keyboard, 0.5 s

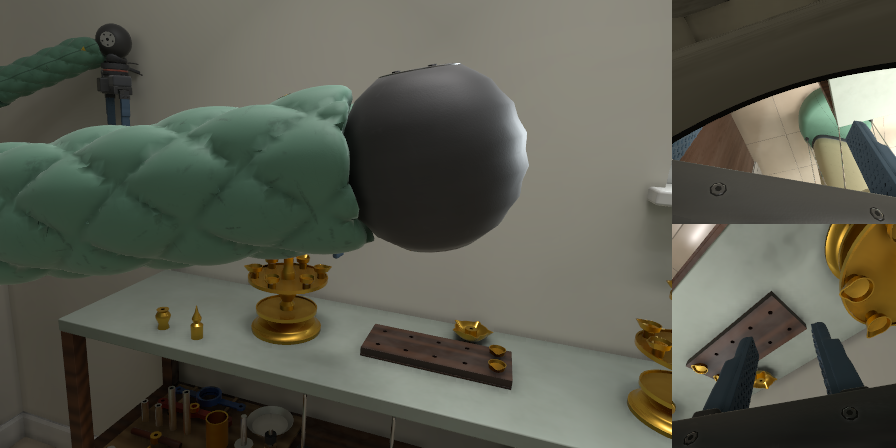R -2 251 829, 18 96 21, -68 -3 73, 45. L -597 69 1302, 0 100 0, 66 0 -75, 110. Base. Camera 500, 1 24 97, 100 -6 0

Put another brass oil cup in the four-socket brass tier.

R> d111 f51 s51 q1
